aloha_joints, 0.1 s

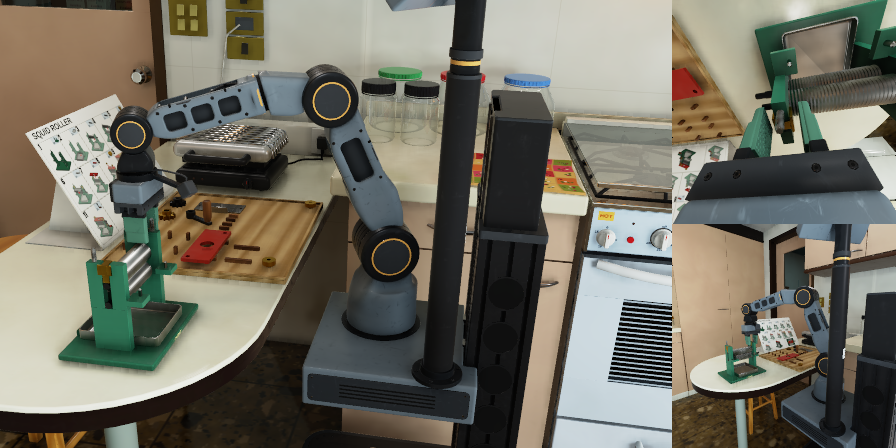R joints -19 15 90 0 75 19, 485 149 934, 0 0 -100, -1 100 0, 35. Torso joints 320. Base. Camera -53 1248 1436, 15 -91 -38, -98 -18 2
[-0.338, 0.268, 1.572, -0.003, 1.308, 0.327, 0.37, 0.320, 0.000, 0.000, 0.000]

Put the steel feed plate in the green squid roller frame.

[-0.337, 0.259, 1.528, -0.003, 1.360, 0.326, 0.37, 0.320, 0.000, 0.000, 0.000]
